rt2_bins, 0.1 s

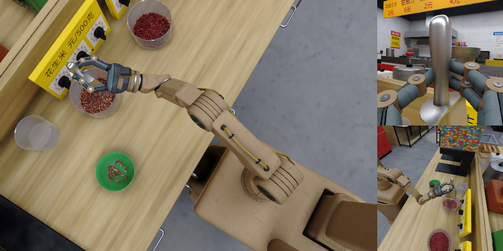R 611 25 1129, 79 45 42, 46 -88 10, 10, tips 0 -11 120, 10 14 122, -10 11 121. Camera 236 118 1842, 9 -16 -98, -86 -51 0

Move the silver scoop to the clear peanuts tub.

0 129 134 127 115 129 131 255 128 128 128 128 128 128 128 128 128
